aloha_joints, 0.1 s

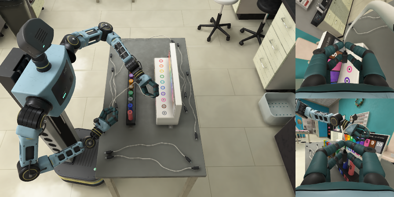R joints -16 38 -33 121 -34 26 139, 351 2 186, 42 89 18, 89 -44 10, 0, tips 18 -7 129, 19 8 129, -19 12 131, -19 -13 131. L joints 54 64 -73 114 42 -17 74, 565 133 205, 70 -60 -39, -66 -35 -66, 0, tips 19 7 129, 19 -9 129, -19 -12 131, -19 13 131. Torso joints 733. Base. Camera 657 -670 1306, -9 57 -82, 99 16 0
[0.938, 1.123, -1.267, 1.988, 0.736, -0.293, 1.287, 0.00, 0.019, 0.007, 0.129, 0.019, -0.009, 0.129, -0.019, -0.012, 0.131, -0.019, 0.013, 0.131, -0.281, 0.662, -0.571, 2.112, -0.592, 0.459, 2.433, 0.00, 0.018, -0.007, 0.129, 0.019, 0.008, 0.129, -0.019, 0.012, 0.131, -0.019, -0.013, 0.131, 0.733, 0.000, 0.000, 0.000]

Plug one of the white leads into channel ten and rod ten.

[1.093, 1.114, -1.400, 1.915, 1.077, -0.287, 1.220, 0.00, 0.019, -0.004, 0.123, 0.019, 0.010, 0.119, -0.019, 0.015, 0.117, -0.019, -0.014, 0.117, -0.307, 0.565, -0.625, 2.118, -0.576, 0.372, 2.436, 0.00, 0.019, 0.002, 0.125, 0.019, -0.005, 0.123, -0.019, -0.007, 0.122, -0.019, 0.007, 0.122, 0.733, 0.000, 0.000, 0.000]
